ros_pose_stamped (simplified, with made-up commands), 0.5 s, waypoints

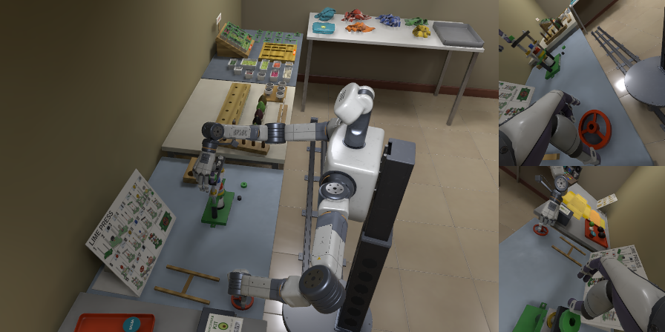R 578 101 1019, 0 0 -100, -1 100 0, 44, tips 20 19 124, 24 78 126, 6 78 125, -10 40 66, -21 39 59. L 316 399 815, 0 0 -100, -36 93 0, 69, tips 15 11 123, 15 -104 124, 6 -44 74, -10 -40 66, -22 -39 59. Base. Camera 27 1223 2088, 25 -75 -62, -94 -33 2
right_pose: {position: {x: 0.5779, y: 0.1012, z: 1.0186}, orientation: {x: 0.007, y: -1.000, z: 0.000, w: 0.002}}
right_gripper: {position: 0.0435}
right_thumb: {thumb_x: 0.0204, thumb_y: 0.0193, thumb_z: 0.1245}
right_index: {index_x: 0.0237, index_y: 0.0780, index_z: 0.1256}
right_middle: {middle_x: 0.0064, middle_y: 0.0777, middle_z: 0.1250}
right_ring: {ring_x: -0.0100, ring_y: 0.0404, ring_z: 0.0658}
right_little: {little_x: -0.0212, little_y: 0.0395, little_z: 0.0594}
left_pose: {position: {x: 0.3163, y: 0.3990, z: 0.8151}, orientation: {x: -0.183, y: 0.983, z: -0.002, w: 0.001}}
left_gripper: {position: 0.0695}
left_thumb: {thumb_x: 0.0149, thumb_y: 0.0106, thumb_z: 0.1232}
left_index: {index_x: 0.0152, index_y: -0.1039, index_z: 0.1243}
left_middle: {middle_x: 0.0064, middle_y: -0.0437, middle_z: 0.0742}
left_ring: {ring_x: -0.0101, ring_y: -0.0404, ring_z: 0.0659}
left_little: {little_x: -0.0218, little_y: -0.0394, little_z: 0.0593}
base: {forward: 0.0000, left: 0.0000, turn_left: 0.000}

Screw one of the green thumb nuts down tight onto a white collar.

right_pose: {position: {x: 0.5867, y: 0.0559, z: 1.0170}, orientation: {x: 0.008, y: -1.000, z: -0.001, w: 0.001}}
right_gripper: {position: 0.0469}
right_thumb: {thumb_x: 0.0113, thumb_y: 0.0155, thumb_z: 0.1242}
right_index: {index_x: 0.0237, index_y: 0.0784, index_z: 0.1255}
right_ring: {ring_x: -0.0100, ring_y: 0.0404, ring_z: 0.0659}
right_little: {little_x: -0.0209, little_y: 0.0395, little_z: 0.0594}
left_pose: {position: {x: 0.3173, y: 0.3982, z: 0.8150}, orientation: {x: -0.183, y: 0.983, z: -0.001, w: 0.000}}
left_gripper: {position: 0.0694}
left_thumb: {thumb_x: 0.0148, thumb_y: 0.0100, thumb_z: 0.1235}
left_index: {index_x: 0.0157, index_y: -0.1040, index_z: 0.1245}
left_middle: {middle_x: 0.0064, middle_y: -0.0437, middle_z: 0.0741}
left_ring: {ring_x: -0.0101, ring_y: -0.0403, ring_z: 0.0656}
left_little: {little_x: -0.0214, little_y: -0.0392, little_z: 0.0590}
